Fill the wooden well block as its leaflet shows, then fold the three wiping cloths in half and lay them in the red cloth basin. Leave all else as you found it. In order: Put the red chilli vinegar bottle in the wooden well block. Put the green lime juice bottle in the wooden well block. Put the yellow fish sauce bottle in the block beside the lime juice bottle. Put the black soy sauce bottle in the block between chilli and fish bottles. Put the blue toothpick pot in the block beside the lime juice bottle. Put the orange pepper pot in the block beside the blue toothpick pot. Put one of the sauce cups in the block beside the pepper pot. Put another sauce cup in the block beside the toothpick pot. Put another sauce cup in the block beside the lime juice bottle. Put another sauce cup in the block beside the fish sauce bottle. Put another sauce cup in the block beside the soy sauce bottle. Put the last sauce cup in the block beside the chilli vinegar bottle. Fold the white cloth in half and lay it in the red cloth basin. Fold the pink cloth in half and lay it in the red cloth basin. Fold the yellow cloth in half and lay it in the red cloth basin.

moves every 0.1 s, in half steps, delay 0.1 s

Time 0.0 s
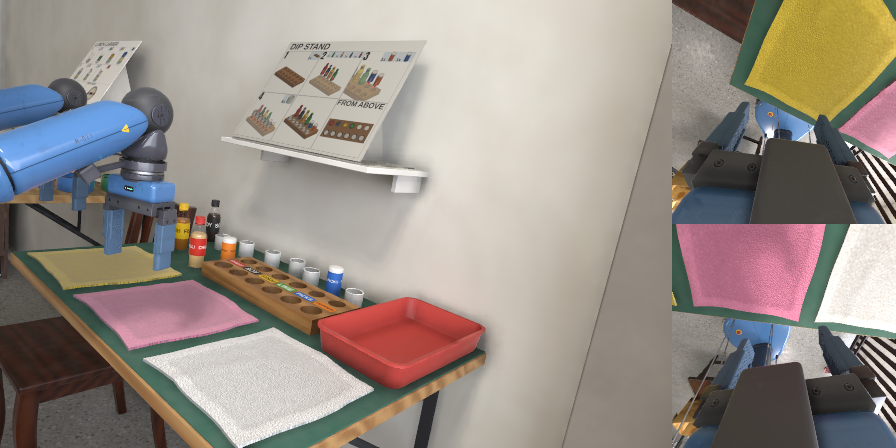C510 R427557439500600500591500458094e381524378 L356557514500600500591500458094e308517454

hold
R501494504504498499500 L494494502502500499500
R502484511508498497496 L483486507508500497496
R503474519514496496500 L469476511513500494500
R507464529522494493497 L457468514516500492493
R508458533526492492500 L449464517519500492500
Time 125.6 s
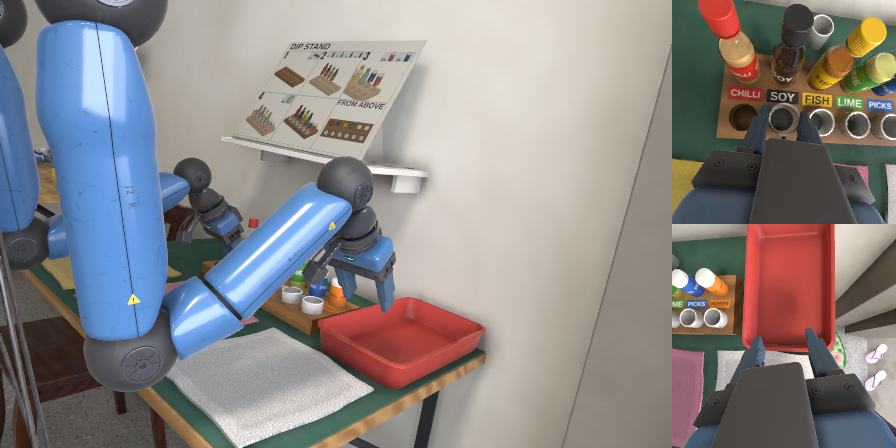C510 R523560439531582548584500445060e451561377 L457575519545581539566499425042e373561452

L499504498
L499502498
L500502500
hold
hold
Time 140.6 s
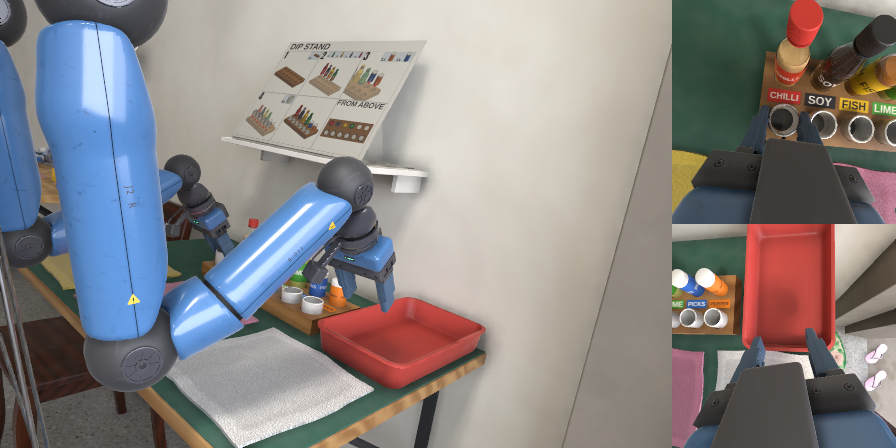C510 R523560439531582548584500445060e451561377 L446577530541583539569500428042e372561454

L499510498
L500510500
L500508500
hold
hold
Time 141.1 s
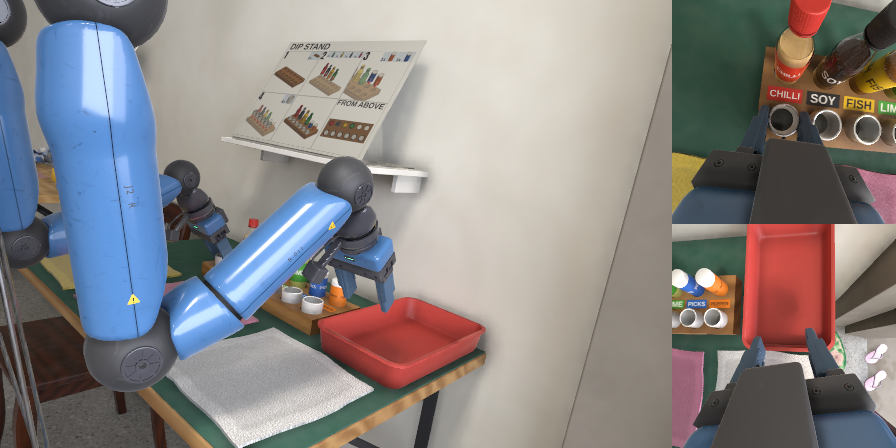C510 R523560439531582548584500445060e451561377 L446580530541583539569500428042e371561453

hold
L500498500500500500510
L500498500500500500509
hold
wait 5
R500494500 L500496500
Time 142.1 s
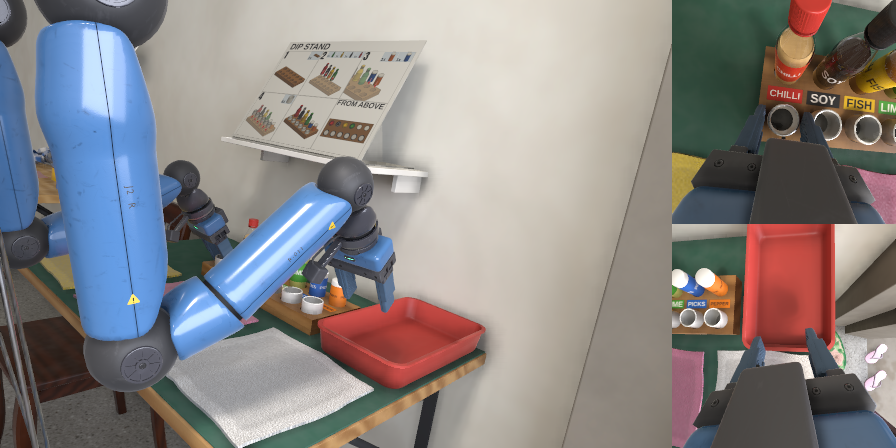C510 R523560439531582548584500445060e451561377 L446580530541583539569500428051e371561453

R500482500e500482500 L500482500e500482500
R500466500e497464499 L500466500e499464498
R500456500e497456499 L498456501e499456498
R499458498e497458499 L497458499e499458498
R499466498e497464499 L500466500e499464498
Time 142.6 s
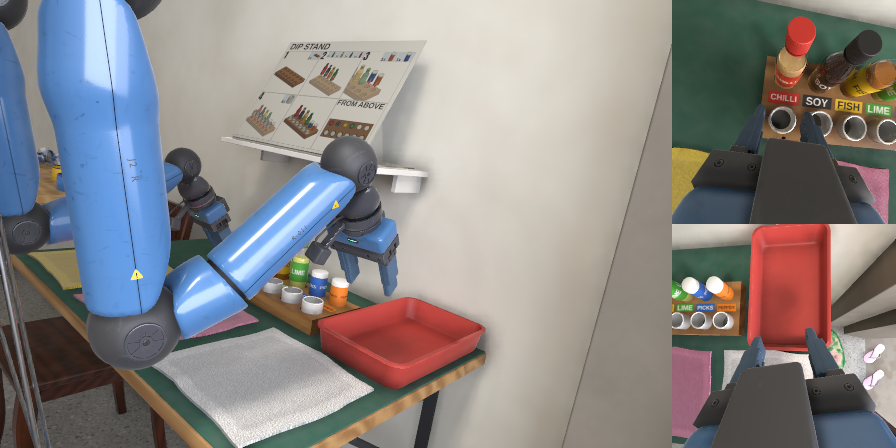C510 R523552439531582548584500445060e452554377 L446572530541583539569500428051e371554453

R500482500e497480499 L502482499e499480498
L500496500
hold
hold
hold
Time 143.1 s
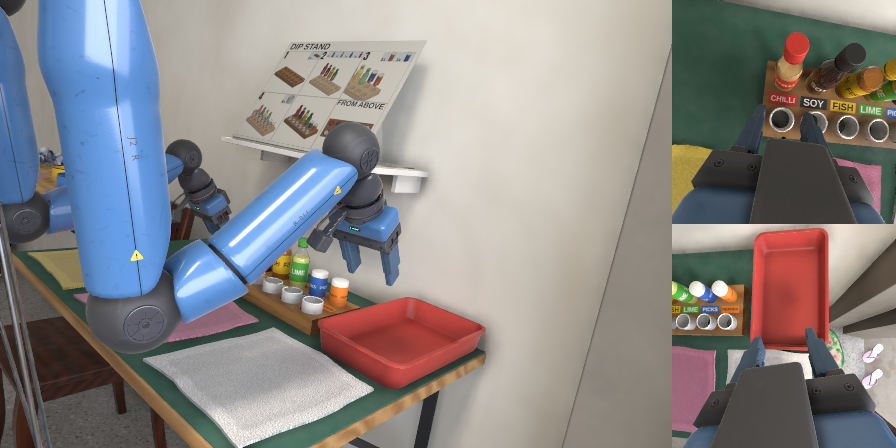C510 R523548439531582548584500445060e451550377 L446569530540583539569500428051e371549453

R497502495501506502500 L504500488501504502500
R496506491501514504500 L507500474502512503500
R493512486503520508500 L511502459503520505500
R492516481504524509500 L515504450504524507500
R494516480502528511500 L515506447504524507500
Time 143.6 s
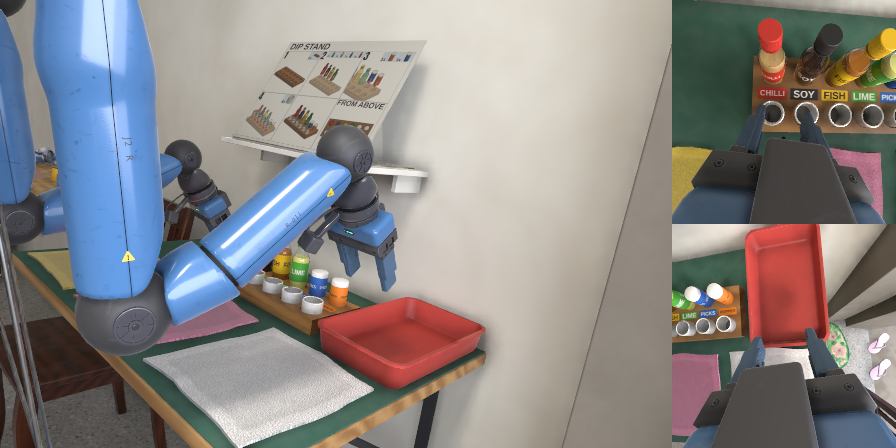C510 R521551437533583546577505436060e449550375 L448569523542583536561503421051e370550451

R492516481502528511500 L517504446504526507503
R491516482505528511500 L517506446503526508500
R491516479505528511500 L515506447503526508500
R491516479502526511500 L515504447503526508500
R491516479502526511500 L515504447504526507500
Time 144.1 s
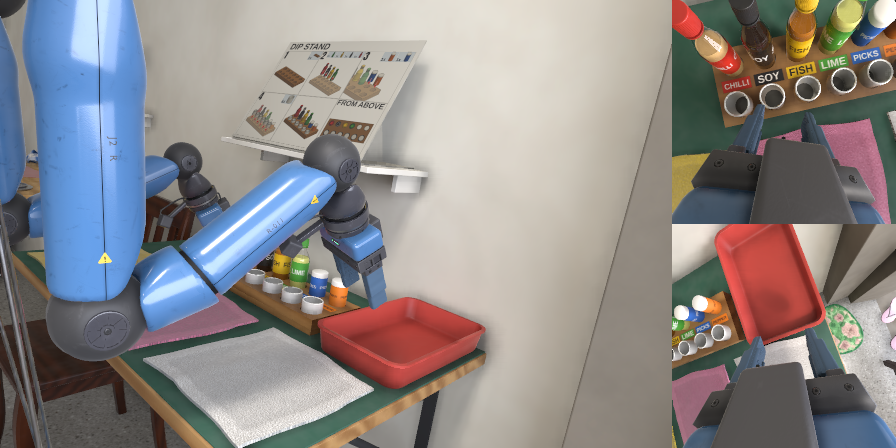C510 R519555431535585539556514418060e444550372 L452571509544585529539510409054e367550448

R491516479503528512500 L515506447504526507500
R492516481503528512500 L515506447503526508500
R491516482502528511500 L515504447503526508500
R489518481504528509500 L515504447504526507500
R491516479505526511500 L514504445504526507500
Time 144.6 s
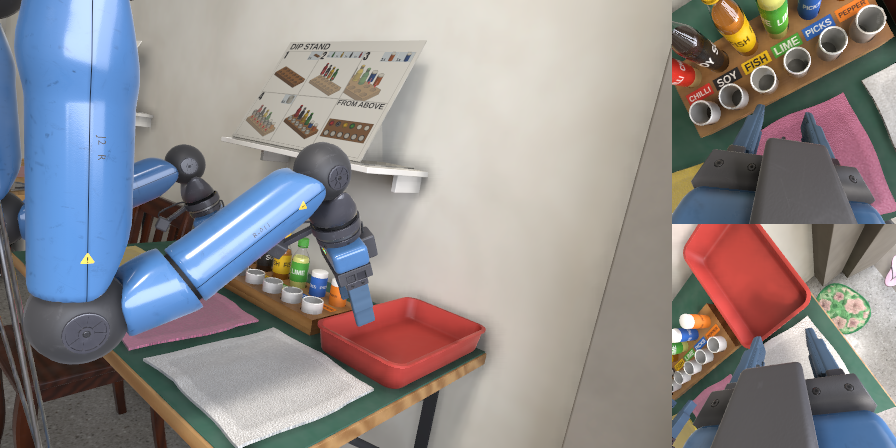C510 R517560426536588532530522407060e440550369 L457572494544587521514516402054e366550446

R491516479503526512500 L514504445503526508503
R489516481502528511500 L515506447503526508500
R491516482502528511500 L515506447504526507500
R492516481503526512500 L513504448504526507500
R491518479505526511500 L513504448503526508500
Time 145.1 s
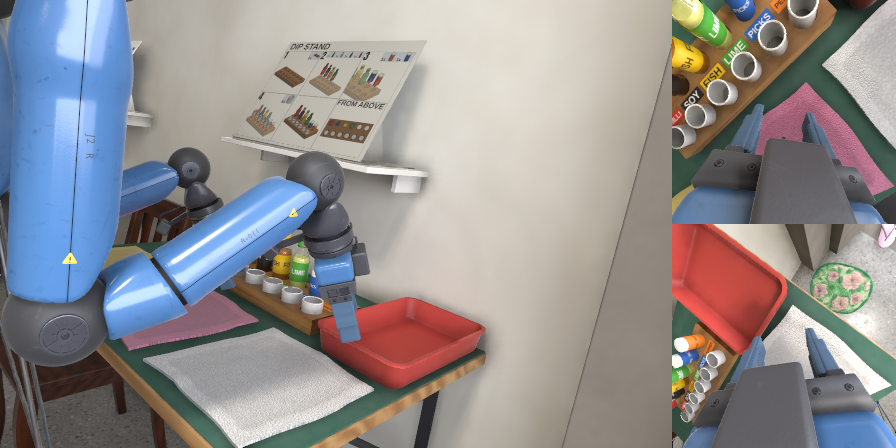C510 R514565420534591526502527404060e436550367 L461574478542590514488521403057e366550445

R489518481504528509500 L515504447503526508500
R489516481502528511500 L515504447504526507500
R489516481503528512500 L513506448504526507500
R489516481503528512500 L512506446504526509500
R491516482502526511500 L513504448503524508500
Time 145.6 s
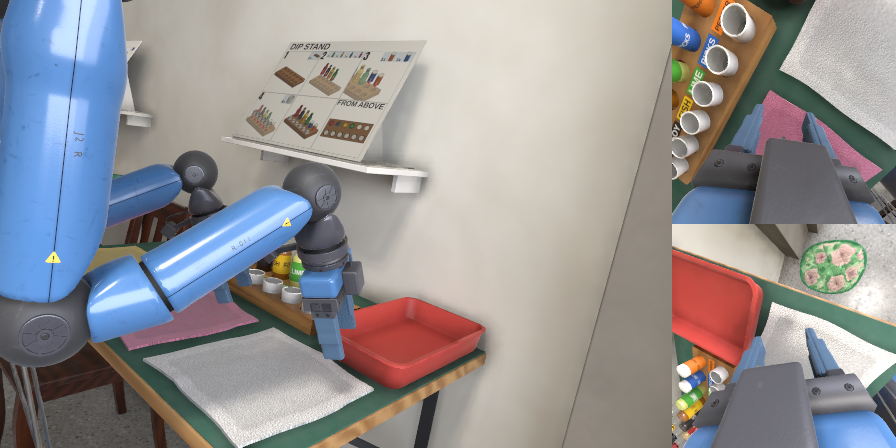C510 R511569415530593521474529408060e433550365 L465575464538592508463523410057e369550445

R491516482502526511500 L515504447503524508503
R489516481504528509500 L513506448503526508500
R489516481505528511500 L513504448504526507500
R489516481503528512500 L512506449504526507500
R489518481502526511500 L511508452502524511500
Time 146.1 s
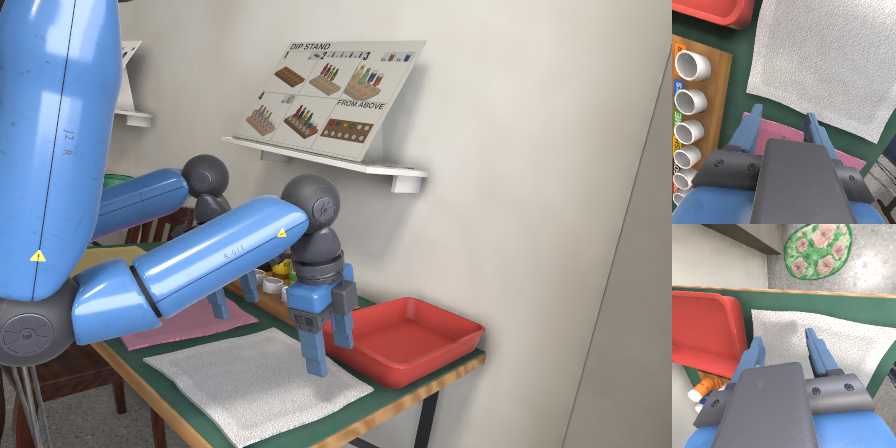C510 R509574410525595516447528419060e430550364 L468577449532595503441523423060e374550444

R491520482501524512500 L506514462500516514500
R490522485497520514500 L501520476501508519500
R489528488492512517500 L496526486499504524500
R489536488487506521500 L492530491498500526500
R491534489486502522500 L493528493498498523500
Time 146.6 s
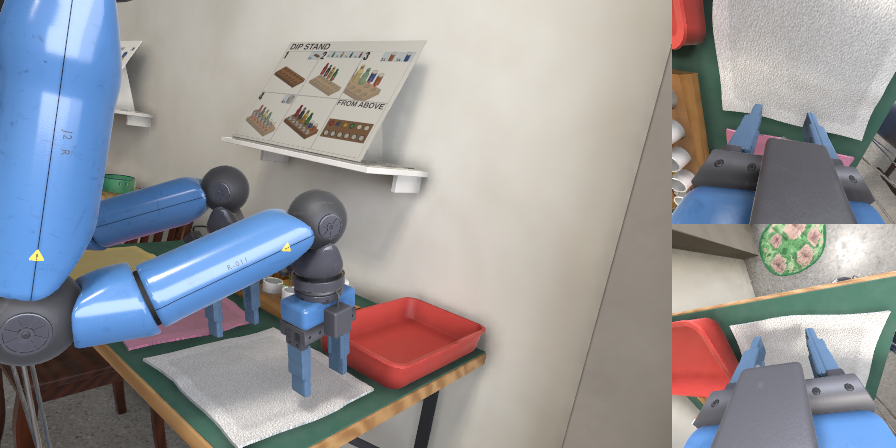C510 R506581405514599509431516430060e430550364 L469582441515599501430511430060e383548443

R493528493488500518500 L494522494499498520500
R494520494492500513500 L495516496500498514500
R495514496494500509500 L496510498499500510500
hold
hold
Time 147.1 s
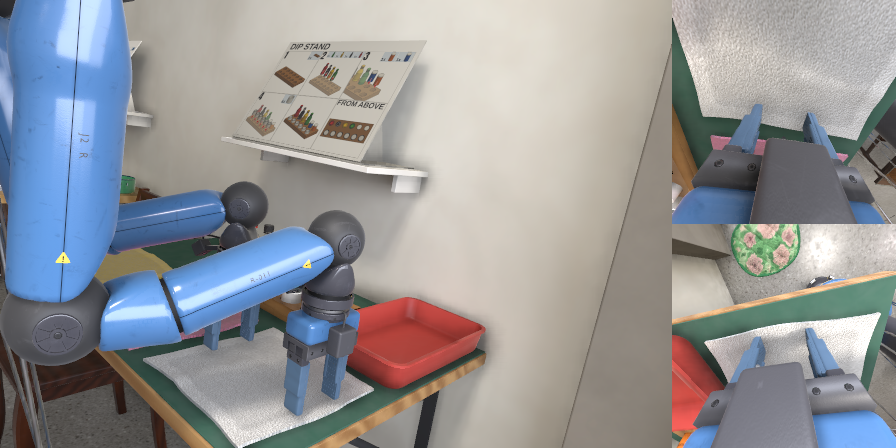C510 R504588403501600500429500429060e436550367 L468587440500600500429500429060e389546442

L500500500
hold
R500502500
R500506500501498502500 L500504500
R499510498 L498510501
R500510500 L498512501500498500500
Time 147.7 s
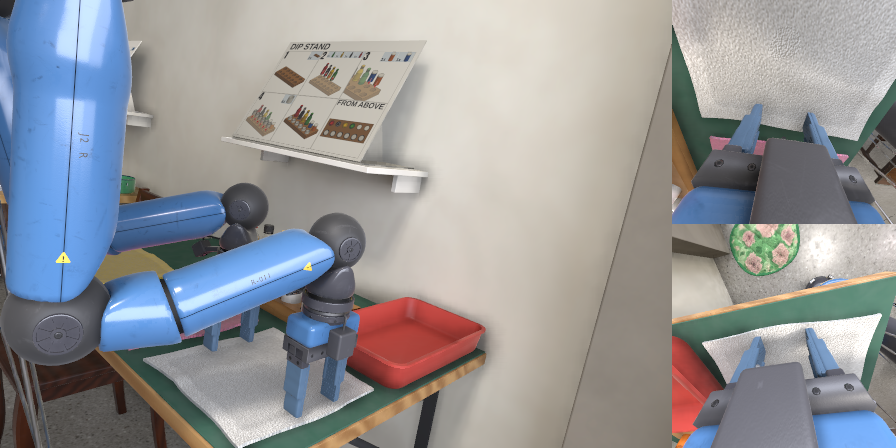C510 R504588403500600500430500429060e436550367 L468588440500600500429500429060e389546443

R500508500 L500510500
R500506500 L500506500
R500506500 L500506500
hold
hold
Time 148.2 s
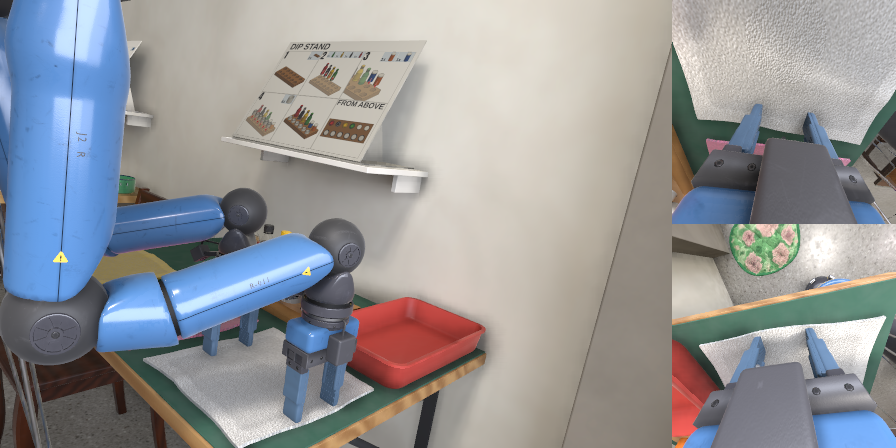C510 R504590403500600500430500429060e436550367 L467590440500600500430500429060e389546443

R500506500498500501500
hold
R500504500500500500493 L500504500500500500492
hold
R500504500500500500493
hold
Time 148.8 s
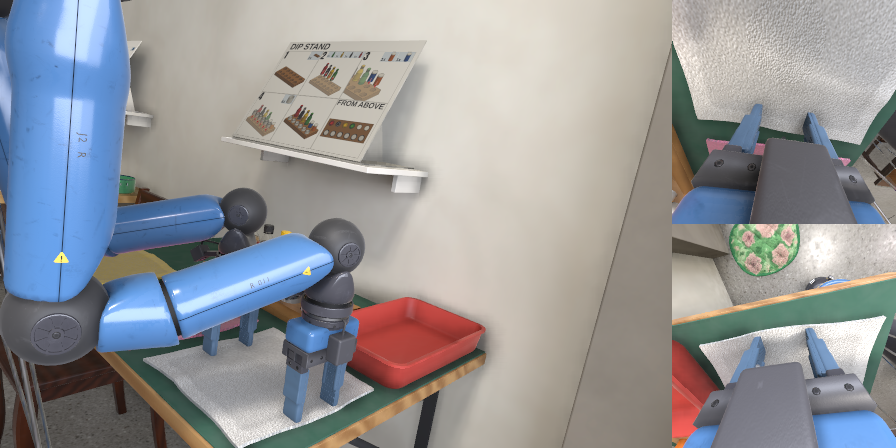C510 R504590403500600500430500429060e436550367 L467590440500600500430500429060e389546443

hold
hold
R500504500500500500490 L500504500500500500492
R500504500500500500490
R500504500500500500493 L500504500500500500491
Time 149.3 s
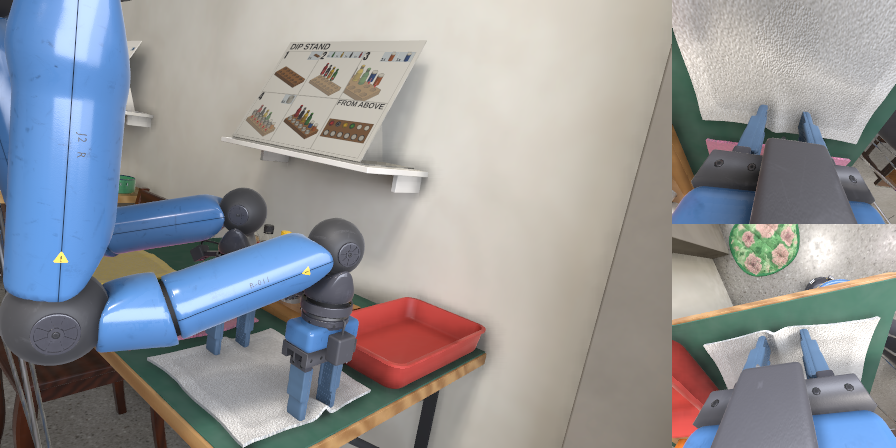C510 R504590403500600500430500429045e436550367 L467590440501600500430500429046e389546443

hold
hold
R500504500501500502504
R500504500501500502490
R501504502500500500500
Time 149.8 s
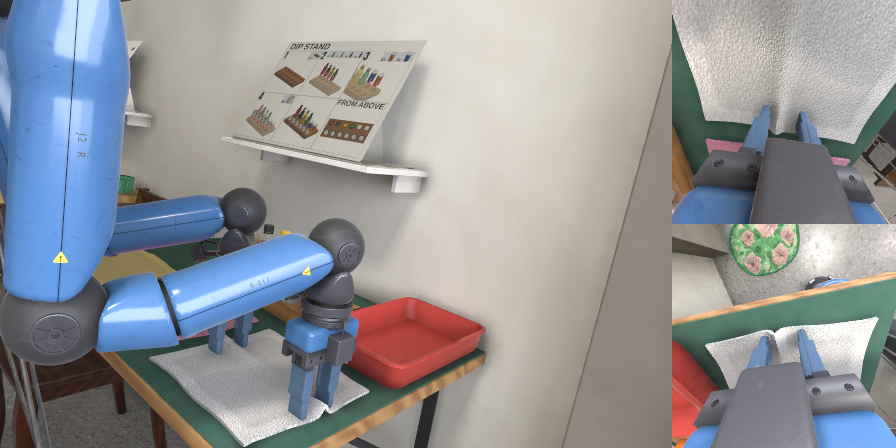C510 R504590403500600500430500429039e436550367 L467590440501600500430500428039e389546443

R501504502500500500492 L498504501501500502492
hold
hold
L500504500500500500504
R500504500500500500494 L500506500500500500492
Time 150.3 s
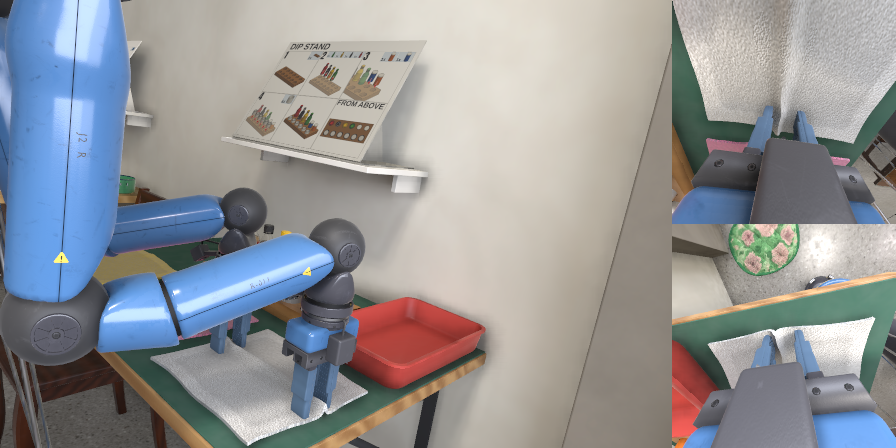C510 R504590403500600500430500429031e436550367 L467590440500600500430500428032e389546442

hold
hold
hold
R500504500500500500491 L498506501500502500492
hold
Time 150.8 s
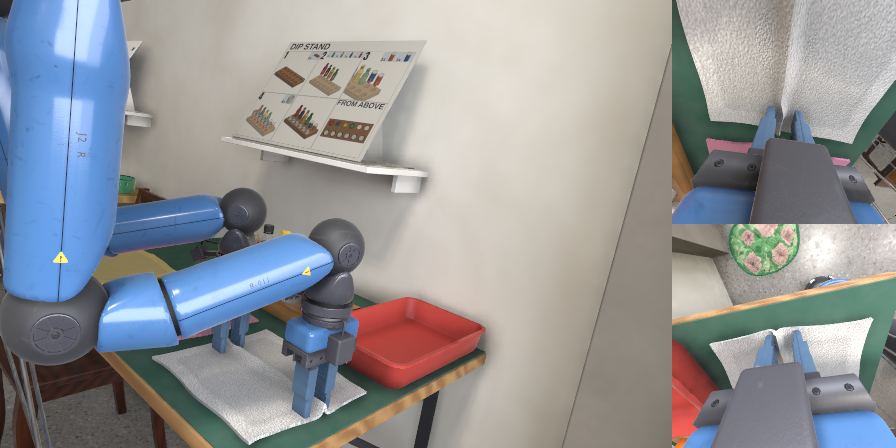C510 R504590403500600500430500429020e436550367 L467590440501600500430501428019e389546442

hold
R502504499500500500493 L498506501499500503493
hold
hold
R499504498498500501493 L497504499501500502494
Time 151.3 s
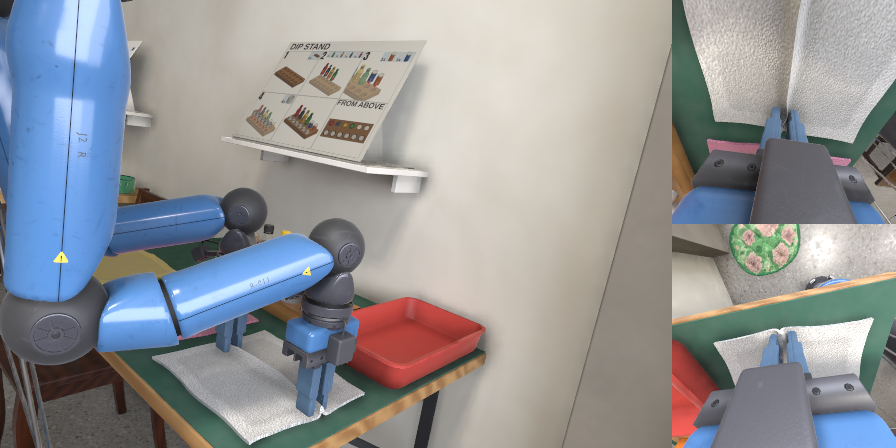C510 R504590404500600501430500429013e436550367 L468590440501600500430500429013e389546443

R500506500498500501493 L497506499501500502494
R499506498
L497506499500500500500
hold
hold
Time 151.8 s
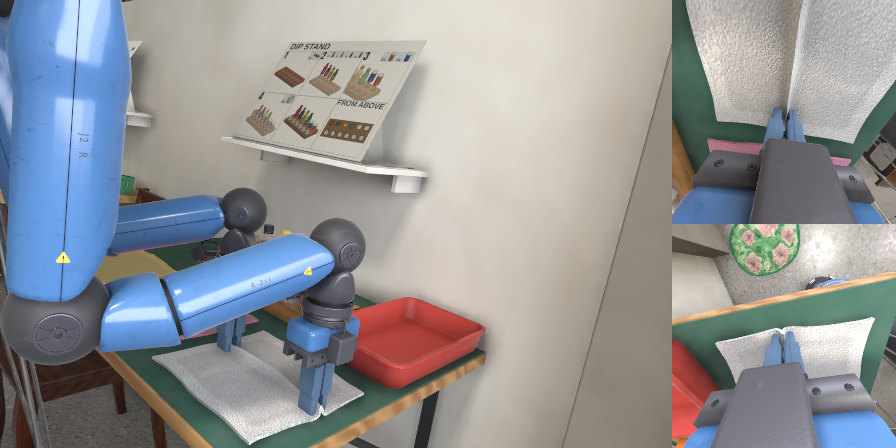C510 R504590404500600500430500429007e436550367 L468590440501600500430501429008e389546443

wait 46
R499496498502500499500 L498496501501500497500
R500486500504500495500 L501486502501500494500
R504474502509500492500 L502474503503500491500
R506464506512500489500 L503464505504500485500
R507460507511500488500 L506460506504502485500
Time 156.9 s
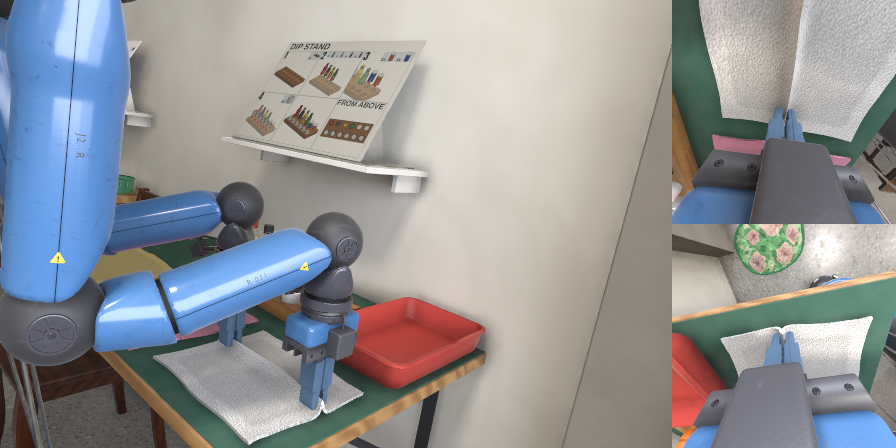C510 R505587404503600504430505429006e434550367 L468587441505600502430505429006e387547442

R506458508511500488490 L507460507504502485500
R507460507512500489500 L507460507504500485500
R507460507512500489500 L507460507504500485500
R508460509511500491500 L508460509504502485500
R508460509511500491500 L508460509504502485500
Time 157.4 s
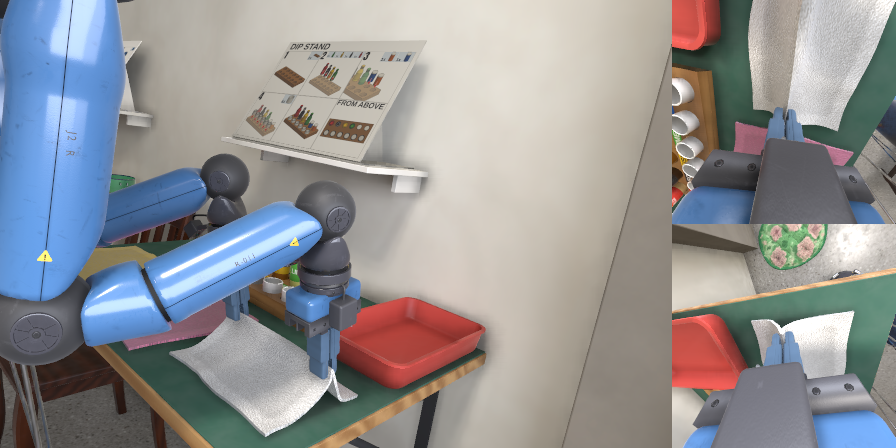C510 R507576406514598515431521430006e432550366 L470575443520598506431518430006e384548442

R509460511512500489500 L508460509504502485500
R509460511511500488500 L510460508504502485500
R509460511511500488500 L511460509506502487490
R510462508512500489500 L509462511506502487500
R510466508511500491500 L508466509504502488500
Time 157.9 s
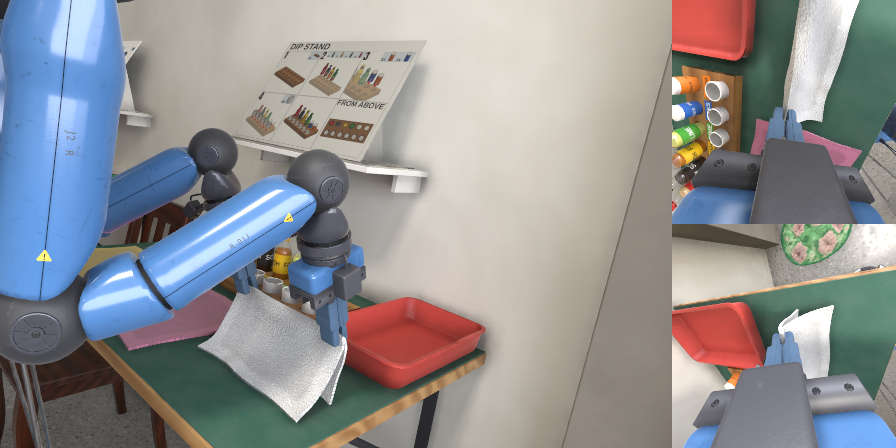C510 R509564409524594525434535433005e432550366 L472564445534594509433531432006e383548442

R507470507507500493500 L506472506503500491500
R504478507506500494500 L503478505503500493500
R502486503505500497500 L502486503502502496500
R501494502 L501494502
L501498502501500497500
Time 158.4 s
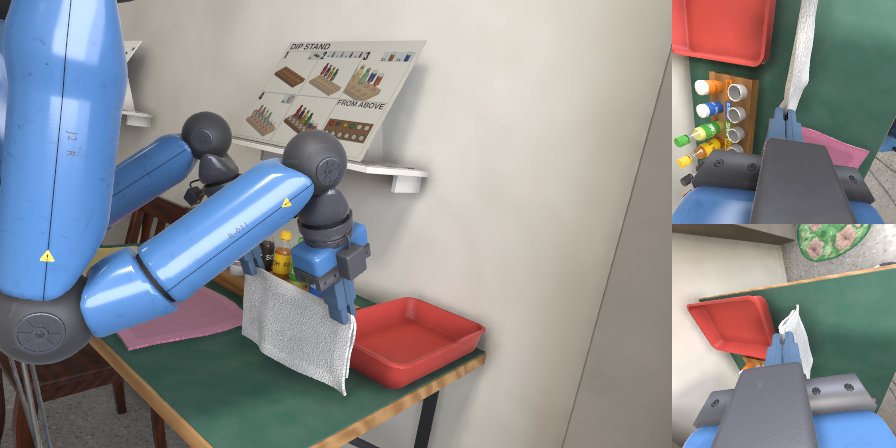C510 R511557411529590532437543436005e433550367 L474557447541591511435538434005e383548443

hold
hold
hold
hold
hold
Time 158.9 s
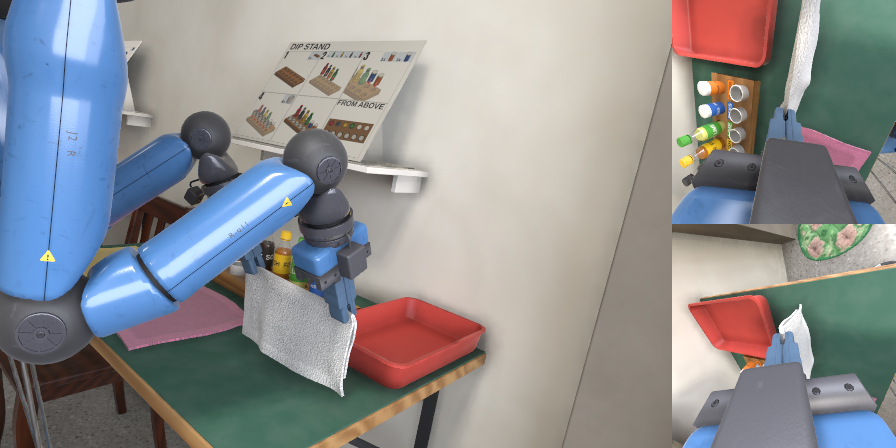C510 R511557411529590532437543436005e433550367 L474557447542590511435538434005e383548443

hold
hold
hold
hold
hold
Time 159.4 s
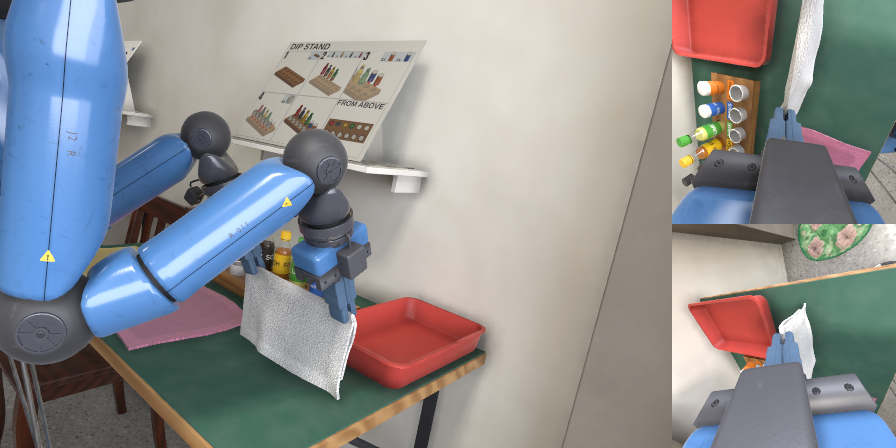C510 R511557411529590532436543436005e433550367 L474557447542590511435538434005e383548443

hold
hold
hold
hold
hold
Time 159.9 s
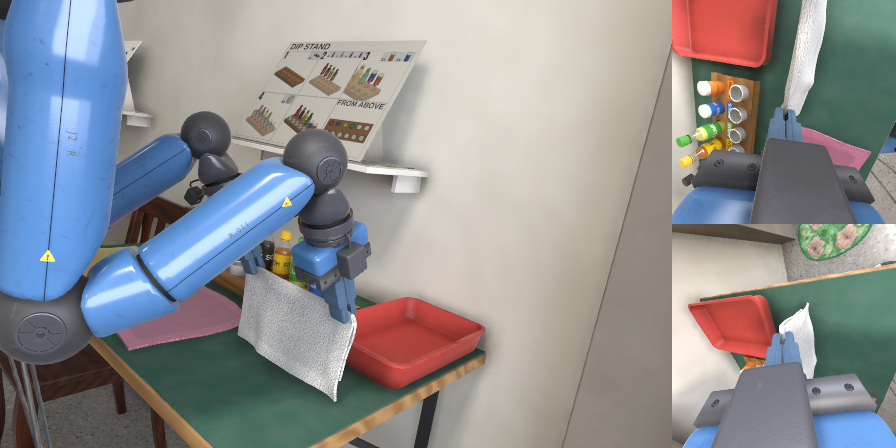C510 R511557411529590532436543436005e433550367 L474557447542590511435538434005e383548443

hold
hold
hold
hold
hold
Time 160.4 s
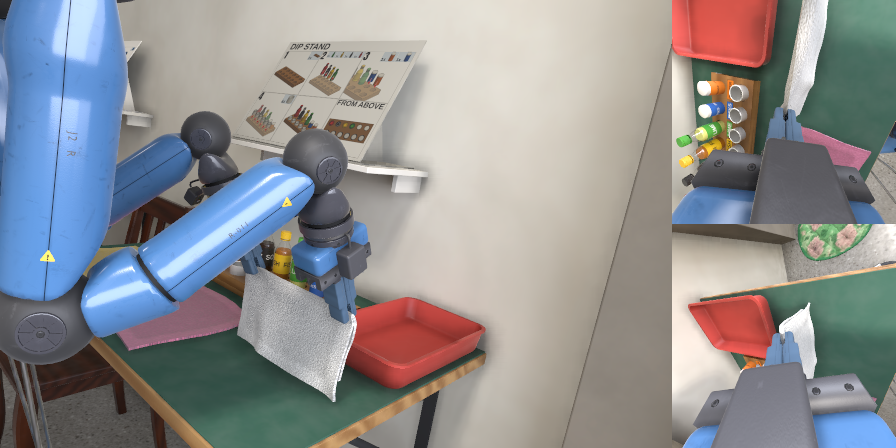C510 R511557411529590532436543436005e433550367 L474557447542590511435538434005e383548443

hold
hold
hold
hold
hold
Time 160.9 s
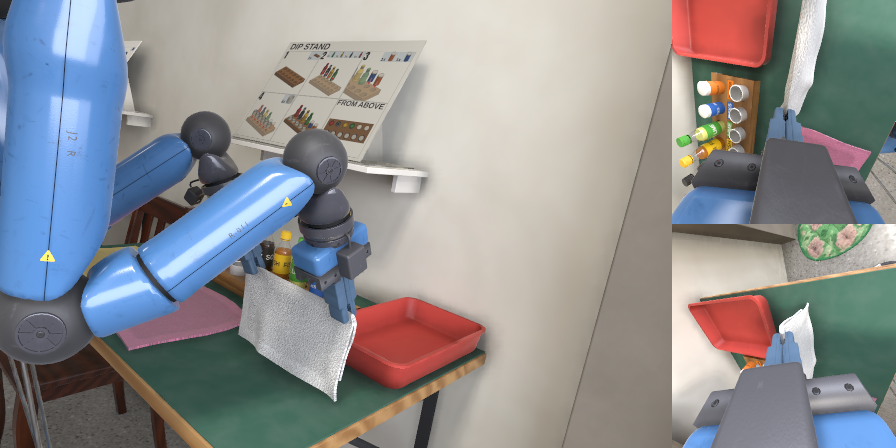C510 R511557411529590532436543436005e433550367 L474557447542590511435538434005e383548443

hold
hold
hold
hold
hold
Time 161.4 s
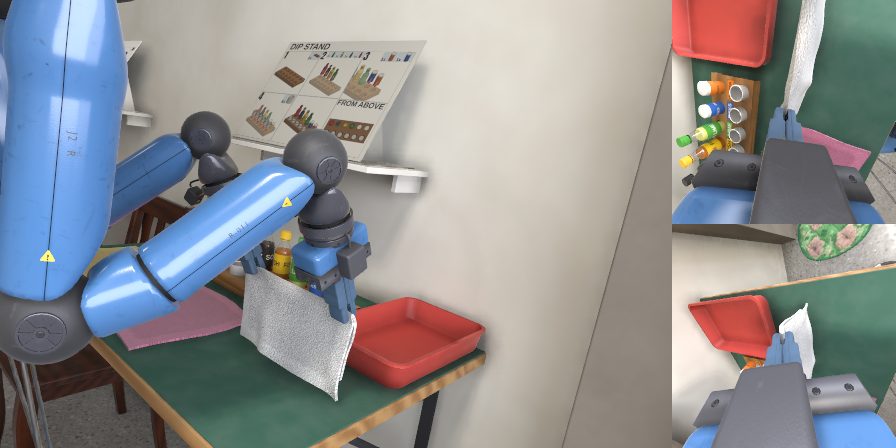C510 R511557411529590532436543436005e433550367 L474557447542590511435538434005e383548443

hold
hold
hold
hold
hold
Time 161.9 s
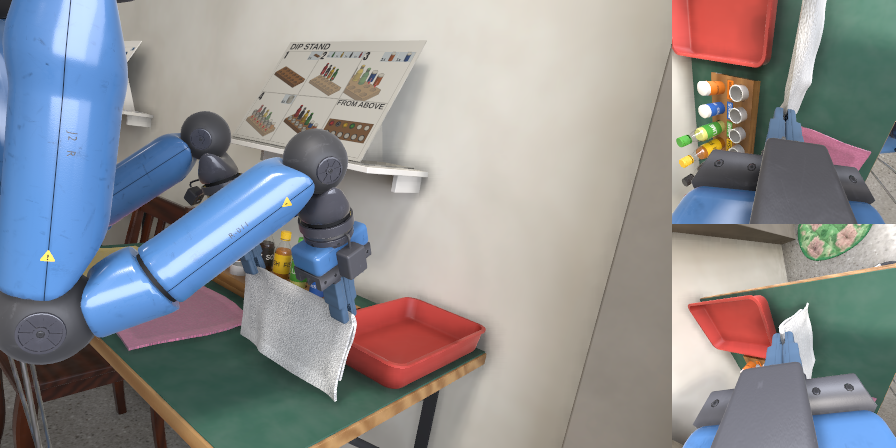C510 R511557411529590532436543436005e433550367 L474557447542590511435538434005e383548443

hold
hold
hold
hold
hold
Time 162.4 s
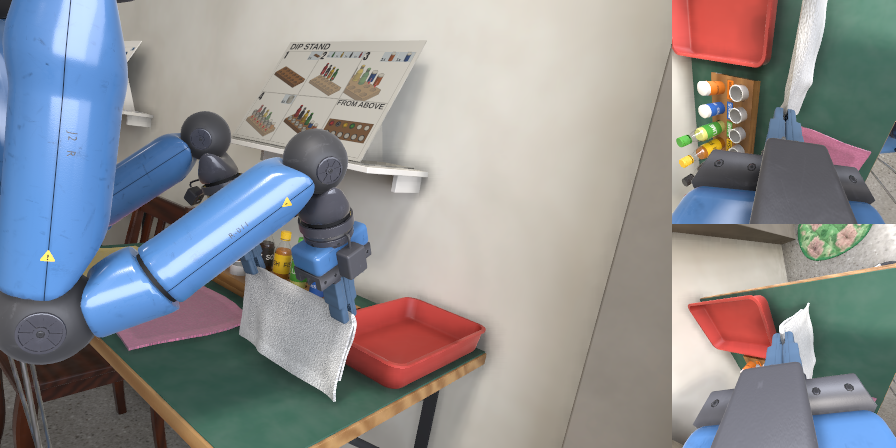C510 R511557411529590532436543436005e433550367 L474557447542590511435538434005e383548443

hold
hold
R509494503501496497500 L503496498497496499500
R518490509501490494500 L507492496495492496500
R530490516501486494500 L512490492491490494500
R538490521502482496500 L516488492487486492500
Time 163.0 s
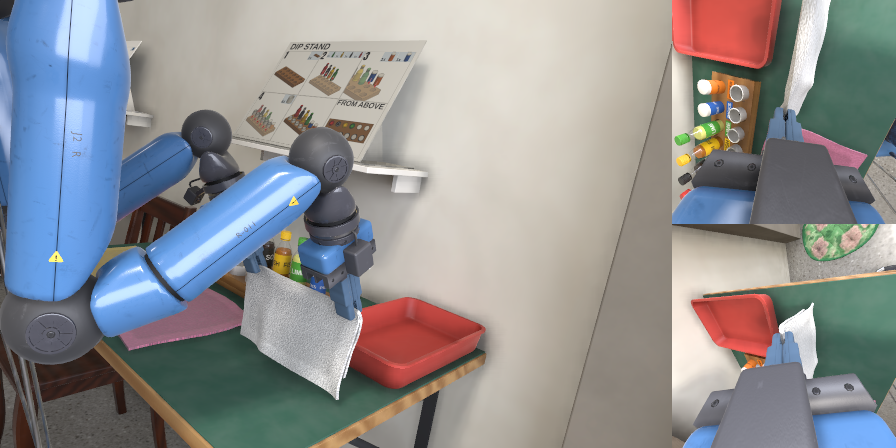C510 R514556412530589534441545433005e435550368 L475556446543590510439538431005e384548443

R540488524502480496500 L517488493487484492500
R539486522502480496500 L516488492486484490500
R537486523502480496500 L517488489484484491500
R535488524501478494500 L517488489484484491500
R535488524501480494500 L519488489484484491500
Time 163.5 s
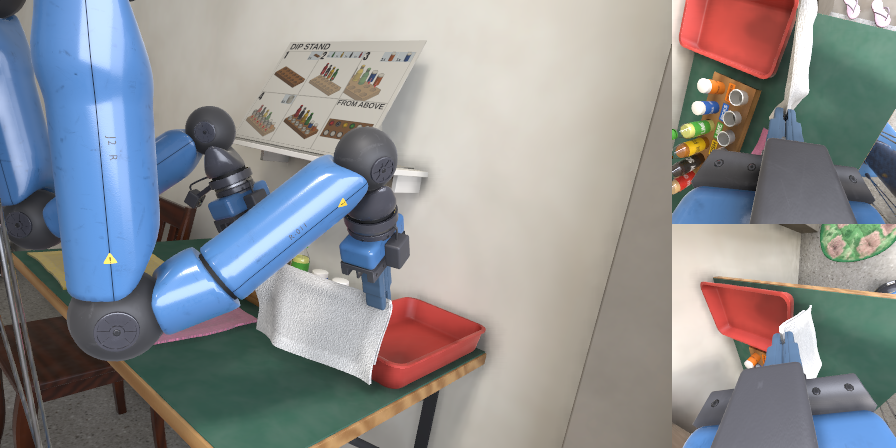C510 R524553419526588541456548424005e449550373 L480553444549587505453532418005e385547443

R535486524503480493500 L519488489483484492500
R535486524503480493500 L519488489483482492500
R534488526503482493500 L521486488483482492500
R534488526503482493500 L521486488480482492500
R532488527503480493500 L521488488480480492500
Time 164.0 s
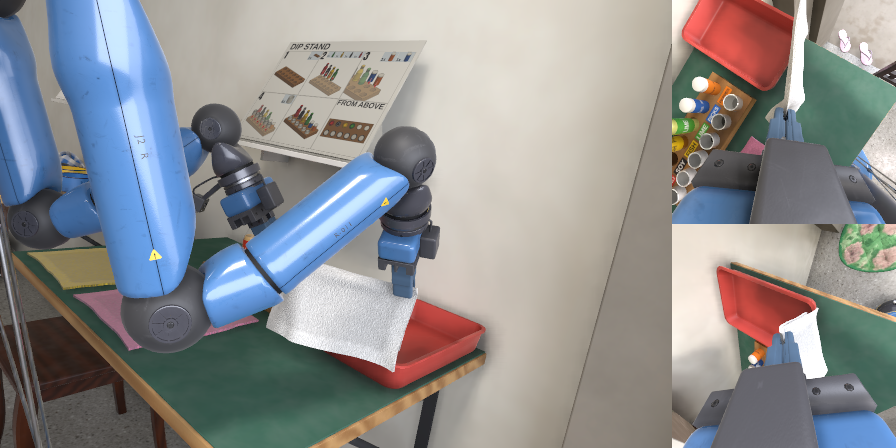C510 R534549426522586547473552419005e460548377 L486549441555583500469520407005e388547443

R532486527504480495500 L521488488478480493500
R531486525503482493500 L523488487478480493500
R531488525503482493500 L526488488478480496500
R529488526503482493500 L526488488478478496500
R529490529503482493500 L527490490475478495500
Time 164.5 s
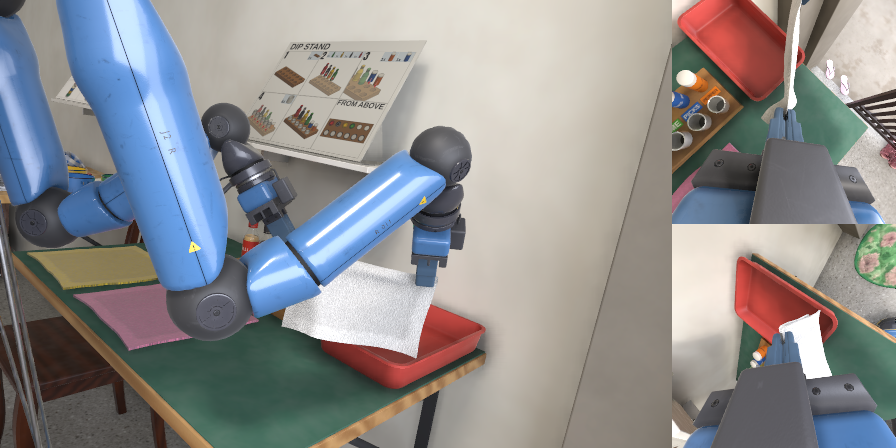C510 R543546433517583553491555417005e471545380 L493546437561579495489502401005e391546442

R530492531503482493500 L527490490475480495500
R530494531503482493500 L529492493476480499500
R528496532502482496500 L530498495475480502500
R529498533502482496500 L533498495475480502500
R529498533502482496500 L533498495475480502500
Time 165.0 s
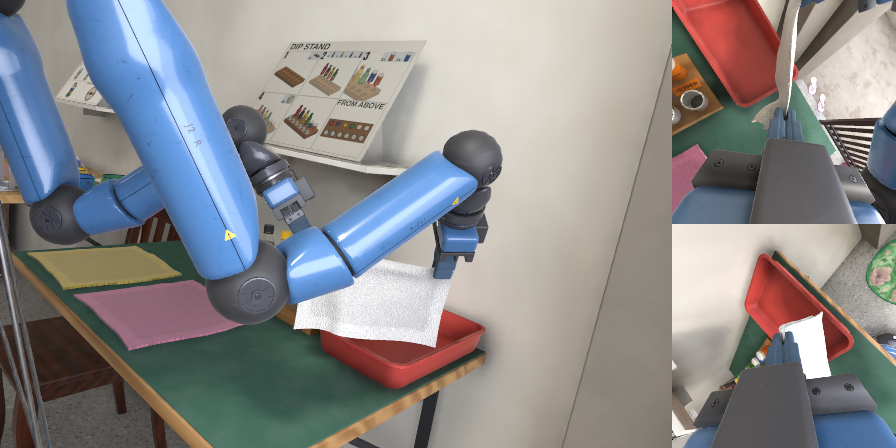C510 R551545442511581557508557418005e480540384 L501545435563577489509478403005e396544443

R528498532501484494500 L533498495477480501500
R527498533501484494500 L533500495478482503500
R527498533502482496500 L534498497478484503500
R527498533504482495500 L535498498478484503500
R524500532504482495500 L537500497479484504500
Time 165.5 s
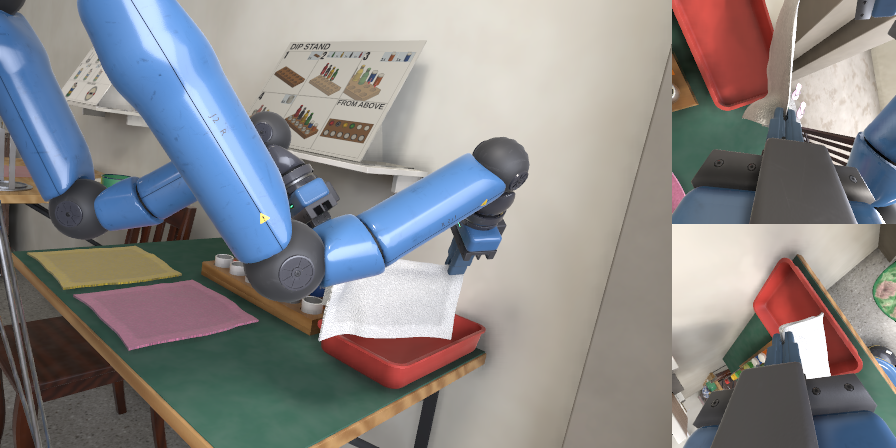C510 R559545451504580560524557422005e489534389 L511545434564575483526458413005e403540443

R524500532504482495500 L537500497479484504500
R524498532504484495500 L538498496479486504500
R523498531504484495500 L538498496481488503500
R523498531505482497500 L538498496482488502500
R523498531505482497500 L539500498482488502500
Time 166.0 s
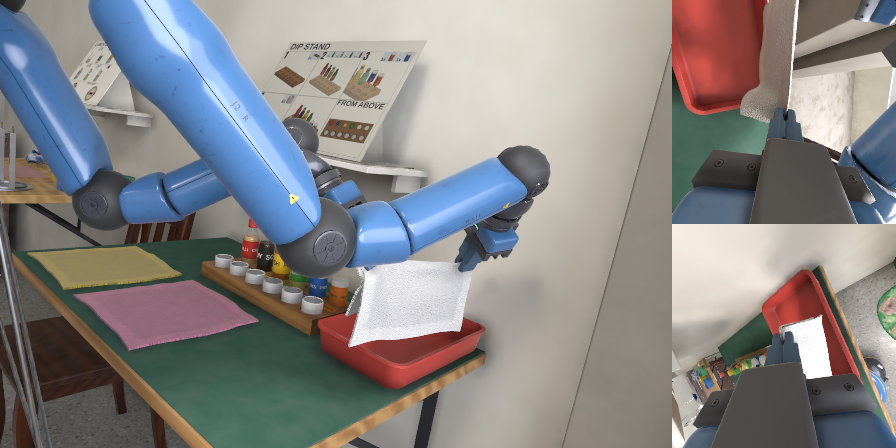C510 R565545460496578563539559429005e497527394 L522545433563574477539444427005e411536445

R521502532504484495500 L540504500482488505500
R522510533503484493500 L542510501483490507500
R524518532502484492500 L546518501484490506500
R524526532501484490500 L546526501487490506500
R522528529499486491500 L542530501490492507500
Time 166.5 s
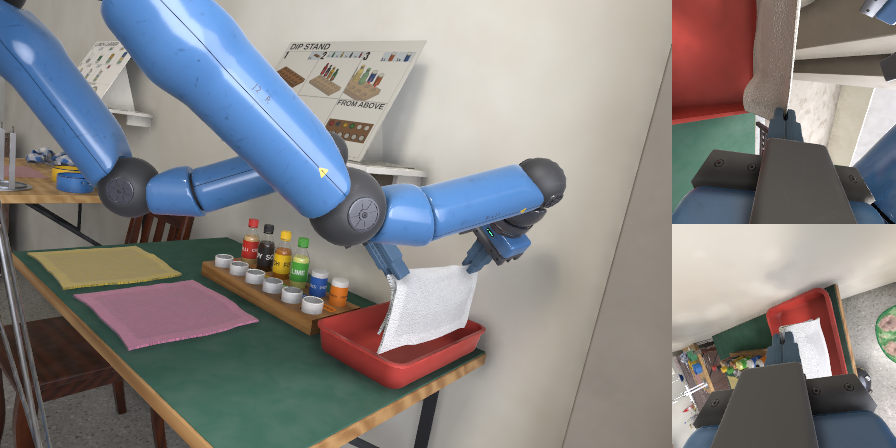C510 R572548469490577563553558438005e505517399 L534548433562573473550436442005e420529446

R518526524499488491500 L537528502492494506500
R514520517499490491500 L527520501493496504500
R508512512498494494500 L514512500495496503500
R504504507 L504506499
R501500502
